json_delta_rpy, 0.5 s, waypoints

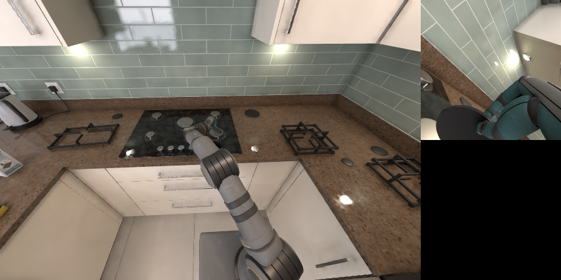R 685 102 120, 49 -42 -76, 58 -49 65, 1, tips 11 29 104, 14 43 104, 5 43 104. Base. Head -3 43. Camera 23 156 619, 73 -4 -68, -5 -100 0

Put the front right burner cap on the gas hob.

{"arm": {"position": {"x": 12.3, "y": 17.0, "z": 0.3}, "rotation": {"roll": 0.4, "pitch": 0.0, "yaw": 3.0}, "grip": 0.00, "thumb": {"thumb_x": 5.7, "thumb_y": 23.5, "thumb_z": -10.1}, "index": {"index_x": 2.6, "index_y": -12.7, "index_z": -6.1}, "middle": {"middle_x": -0.8, "middle_y": -6.3, "middle_z": -3.6}}, "base": {"forward": 0.0, "left": 0.1, "turn_left": 0.0}}
